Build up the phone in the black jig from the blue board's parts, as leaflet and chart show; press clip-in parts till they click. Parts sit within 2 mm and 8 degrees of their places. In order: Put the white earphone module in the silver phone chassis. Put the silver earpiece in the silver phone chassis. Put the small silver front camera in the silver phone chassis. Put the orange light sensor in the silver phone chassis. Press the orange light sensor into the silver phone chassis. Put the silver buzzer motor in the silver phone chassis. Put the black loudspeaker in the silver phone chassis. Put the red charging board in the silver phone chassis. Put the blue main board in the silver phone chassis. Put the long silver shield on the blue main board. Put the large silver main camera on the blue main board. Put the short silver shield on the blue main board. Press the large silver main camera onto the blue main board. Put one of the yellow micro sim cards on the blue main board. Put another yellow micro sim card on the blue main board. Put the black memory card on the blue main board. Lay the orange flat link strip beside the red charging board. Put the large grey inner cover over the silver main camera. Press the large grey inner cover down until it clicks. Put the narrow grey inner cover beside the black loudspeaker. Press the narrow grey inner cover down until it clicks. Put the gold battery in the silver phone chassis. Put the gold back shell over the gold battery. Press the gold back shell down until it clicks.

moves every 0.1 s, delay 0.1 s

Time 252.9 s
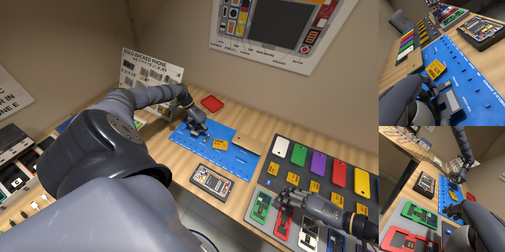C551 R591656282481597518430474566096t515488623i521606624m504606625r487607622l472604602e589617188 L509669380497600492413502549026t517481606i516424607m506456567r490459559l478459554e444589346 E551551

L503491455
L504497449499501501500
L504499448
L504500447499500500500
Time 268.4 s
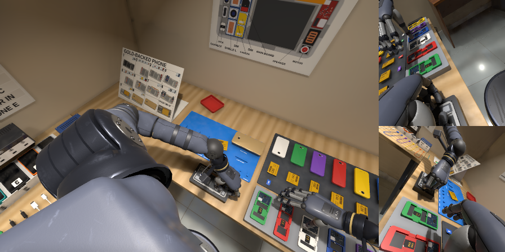C551 R591656282481597518430474566096t515488623i521606624m504606625r487607622l472604602e589617188 L536671303487599490412493547008t517470607i518437608m507457573r490459565l478460558e448600340 E551551

Ll501500501
hold
L500501502502500498500
L502502508504500495500
L503503512506501492500
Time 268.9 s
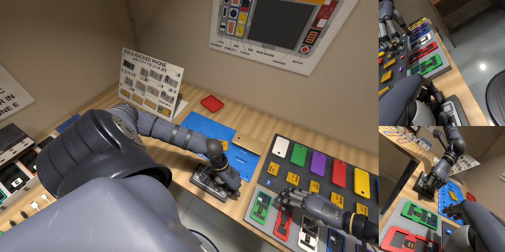C551 R591656282481597518430474566096t515488623i521606624m504606625r487607622l472604602e589617188 L536671304489599491412494547008t517470607i518437608m507457574r490460566l479461559e447600340 E551551

L503503512507501491500
L501503508506500493500
hold
hold
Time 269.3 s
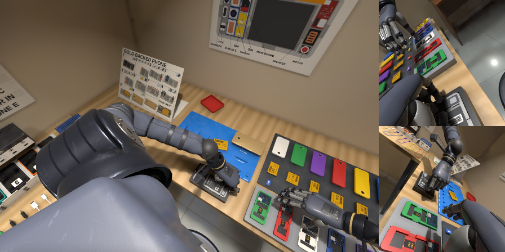C551 R591656282481597518430474566096t515488623i521606624m504606625r487607622l472604602e589617188 L537672308500600500412500547008t517470607i518437608m507457574r490460566l479461559e444599339 E551551

hold
Lt501495500i501505500
L500500500
Li500505500
Lt500498500i501505500
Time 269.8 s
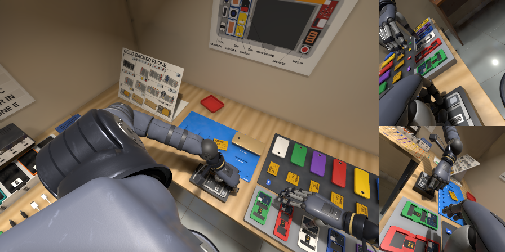C551 R591656282481597518430474566096t515488623i521606624m504606625r487607622l472604602e589617188 L537672308500600500412500547002t518466607i519441608m507457574r490460566l479461559e444599339 E551551

Li500505500
Lt500498500i501505500
Lt500498500i501505500
Lt500497500
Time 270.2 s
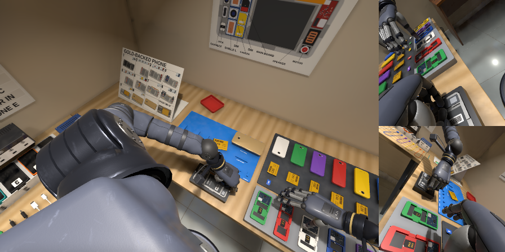C551 R591656282481597518430474566096t515488623i521606624m504606625r487607622l472604602e589617188 L537672308500600500412500547000t518464607i519446608m507457574r490460566l479461559e444599339 E551551

Lt500497500i500502500
Lt500496500
L500501500t500495499
L500504500t500498498i500502498
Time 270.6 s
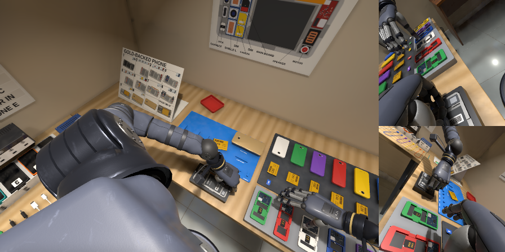C551 R591656282481597518430474566096t515488623i521606624m504606625r487607622l472604602e589617188 L537672308500600500412500547000t518461607i519449609m507457574r490460566l479461559e444599339 E551551

L500505500t500498498i500503498m500499498r500500498l500500498
L500505500m500500497r500500497
Lm500500497l500500497
L499504500m500500497r500500497
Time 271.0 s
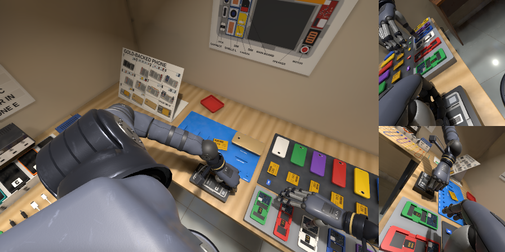C551 R591656282481597518430474566096t515488623i521606624m504606625r487607622l472604602e589617188 L538673308500600500412500547000t517461606i519450607m507457571r490460563l479461557e444600339 E551551

Lt501494497i501505498r500499498l500499498
Lt501491495i501508496m500500497r500499498l500499498
L498503501t501490495m500500497r500500497l501499498
L498500500i501508495m500500497r500500497l501499498
L498496500i500507496m500500497l500499498
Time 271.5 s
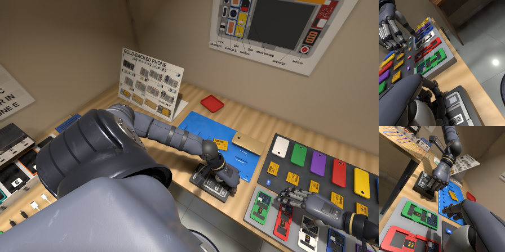C551 R591656282481597518430474566096t515488623i521606624m504606625r487607622l472604602e589617188 L538674308500600500412500547000t517460606i521450607m507456567r491459560l479459554e444600339 E551551

L499492500m500500497r499499498l500500498
L500492500i501508495m500499498r499499498l500500498
L500495500m500499498l500499498
Lr500499499
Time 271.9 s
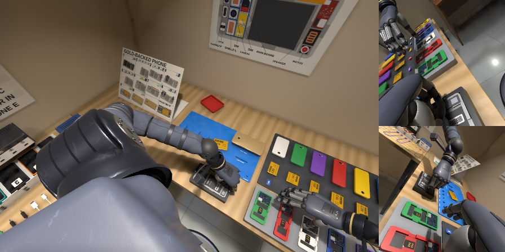C551 R591656282481597518430474566096t515488623i521606624m504606625r487607622l472604602e589617188 L537671308500600500412500547000t517460606i520450607m507456564r490459557l479459552e444599339 E551551

Lt501495497i500504497m500499497r500499498l500499498
Lt501499499i500501499m500499499r500499499l500500499
L500501500i500500499m500500502r500500501l501501501
L500503500t501499499m500501504r500500503l501501503
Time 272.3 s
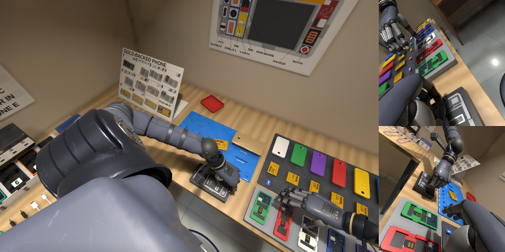C551 R591656282481597518430474566096t515488623i521606624m504606625r487607622l472604602e589617188 L537671308500600500412500547000t517460606i520449607m507455562r490458556l478458550e444599339 E551551

L500505500m500501504r500501503l501501503
L500506500m500501503r500501503l500501503
L500506499m500500502
L500505499m500500502r500500501
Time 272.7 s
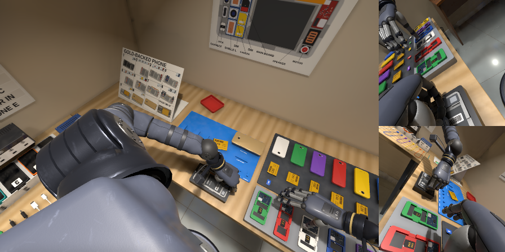C551 R591656282481597518430474566096t515488623i521606624m504606625r487607622l472604602e589617188 L537673308500600500412500547000t517460606i520449607m507456566r490459560l478460554e444599339 E551551

L500504500
Li500501500
L499504501t501495498i501504499
Lt501492496i501507497m500500499r500499499l501500499
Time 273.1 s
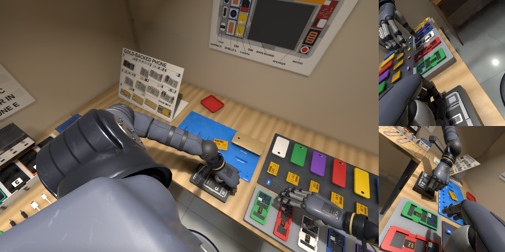C551 R591656282481597518430474566096t515488623i521606624m504606625r487607622l472604602e590617188 L538674308500600500412500547000t517461606i520449606m507456568r490459560l478460555e444600339 E551551

L499502500t501491495i501508496m500500497r500499498l500499498
L498500500r500499497
L498496500t502491496i501508496m500500497l500499498
L499492500m500499498r500499498
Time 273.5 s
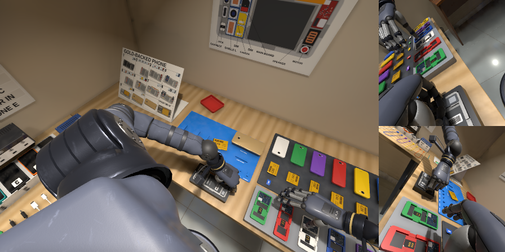C551 R591656282481597518430474566096t515488623i521606624m504606625r487607622l472604602e589617188 L537673308500600500412500547000t517460605i520450607m507456565r490458558l478459553e444600339 E551551

L500491500m500499498
Lt502491495l500500499
Lr499500499
hold
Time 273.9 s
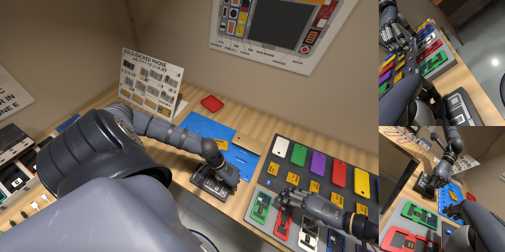C551 R591656282481597518430474566096t515488623i521606624m504606625r487607622l472604602e589617188 L537671308500600500412500547000t517460606i519450607m507455563r490457556l478458551e444599339 E551551

Lt501496498i501503498m500499498r500499498l500499498
L500501500t501499499i501500499m500500499r500499499l500499500
L501503500t501500499m500501502r500501502l501501502
L500506499m500502504r500502503l501502503
L500507499i500501500m500501504r500501503l501501503
L500506500500501499500m500500503r500501502l501501502
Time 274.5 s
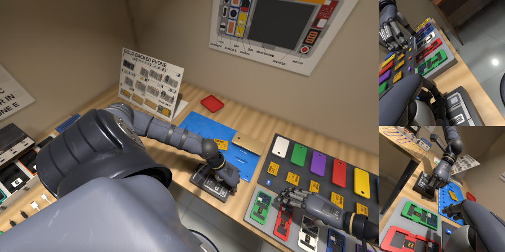C551 R591656282481597518430474566096t515488623i521606624m504606625r487607622l472604602e589617188 L537672308500600500412500547000t517461606i520449607m507456564r490458557l478459552e444599339 E551551

L500505500r500500502
L499504500500500500500m500500502l500500501
L499505500t501497499i500502500r500500501l500500501
Lt501493497i500505498
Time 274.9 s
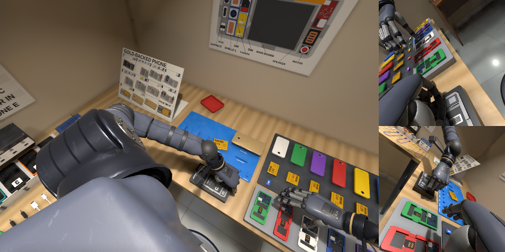C551 R591656282481597518430474566096t515488623i521606624m504606625r487607622l472604602e590617188 L538674308501600500412501548000t517461605i520450606m507456567r490458560l479460554e444600339 E551551

Lt502490496i501507497m500500498r500500498l500499499
L499503501m500500497l501499498
L499500502i502508496r500499497
L499497501m500500497l500499498
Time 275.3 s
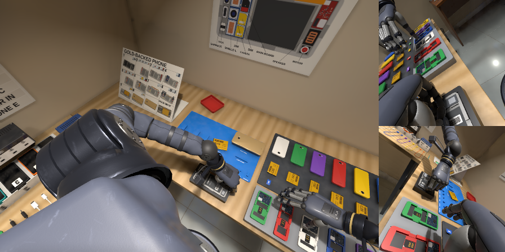C551 R591656282481597518430474566096t515488623i521606624m504606625r487607622l472604602e590617188 L538674308501600500412501547000t517460605i519450606m507456566r490458559l478459553e444600339 E551551

L499492501m500499498r500499498
L500491500m500499498
Ll500500499
hold
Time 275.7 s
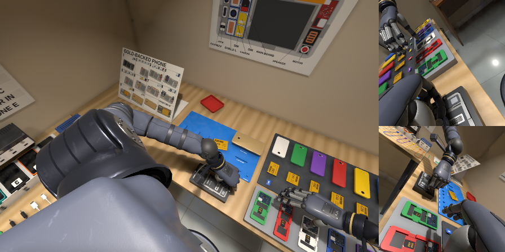C551 R591656282481597518430474566096t515488623i521606624m504606625r487607622l472604602e589617188 L537671308500600500412500547000t517460606i519450607m507455563r490457557l478458552e444599339 E551551

L500500500
hold
L500495500
L500485500t501495498i501504498m500499498r499499498l500499498
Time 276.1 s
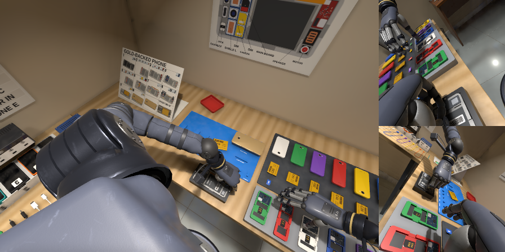C551 R591656282481597518430474566096t515488623i521606624m504606625r487607622l472604602e589617188 L537671308500600500412500547000t517460606i519450607m507455563r490457556l478458551e444599339 E551551

L500478500t500499499i500501499m500500499r500499499l501500500
L500476500i500500499m500501502r500501501l501501502
L500481500m500501504r500502503l501502503
Lm499501504r500501504l501501503
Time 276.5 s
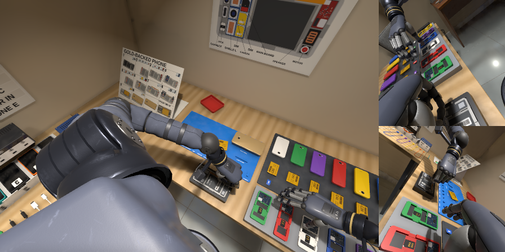C551 R591656282481597518430474566096t515488623i521606624m504606625r487607622l472604602e589617188 L537662308501600500412500547000t517461606i519449607m507455563r490457556l478459551e443596341 E551551

Lm499501503r500501503
L500500499t501499499l500500502
Lm500500502
Lt503499500i500497503m500500502
Lt521489501i497478512m500501515r500502504l501500501
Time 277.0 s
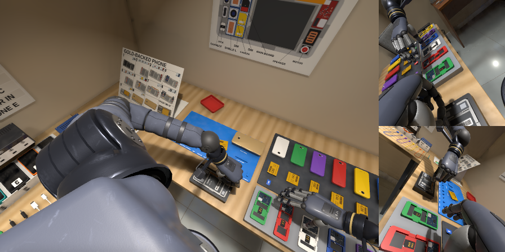C551 R591656282481597518430474566096t515488623i521606624m504606625r487607622l472604602e589617188 L537661308500600500412500547000t517461606i519449607m506457567r490459560l478460554e442595342 E551551

Lt538474495i498442511m498478549r499497533l501502516
Lt541461484i504421492m497426553r495460559l494486542
Lt524454473i507435479m499394518r491405539l485443544
Lt503459470i508469483m500413484r493400502l478419514
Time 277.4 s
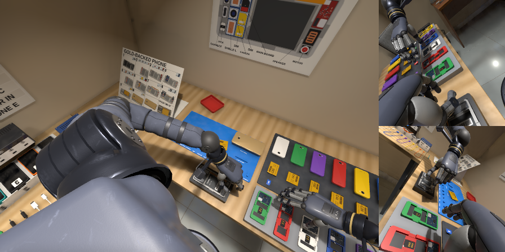C551 R591656282481597518430474566096t515488623i521606624m504606625r487607622l472604602e589617188 L537661308500600500412500547010t555438603i517392619m504434618r489456596l480461574e442595342 E551551

Lt492473479i505491492l485435489
Lt493488491i502502503m500490491l495472484
Lt498504504i495522517m500520514r501504503l500495495
Lt495521513i491554526m500569520r502544521l503520513
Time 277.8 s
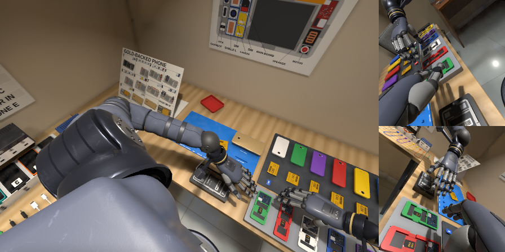C551 R591656282481597518430474566096t515488623i521606624m504606625r487607622l472604602e589617188 L537661308500600500412500547027t559398573i525362603m504348603r482357599l458381589e442595342 E551551

Lt485536513i493577519m501599488r506589504l511557512
Lt471545503i498567506m502580459r507589465l518576481
Lt472536494m502538457r505555450l515556461
L500500500t480524494i501515497m501508479l510521462
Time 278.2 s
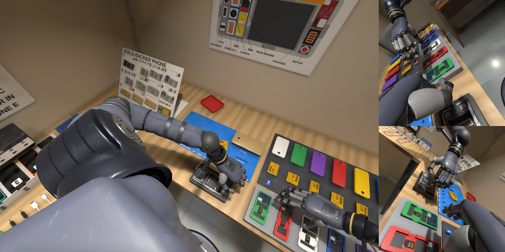C551 R591656282481597518430474566096t515488623i521606624m504606625r487607622l472604602e589617188 L537661308500600500412500547000t542431587i517437628m505448600r488445604l468441599e442595342 E551551

Lt490511498i500506498m501502493
Lt497503498i500503499m500500495r500500494l501500494
L498502498498499497500t499501499i500501499m500500496
L494507494495497491500t499501499r500499497
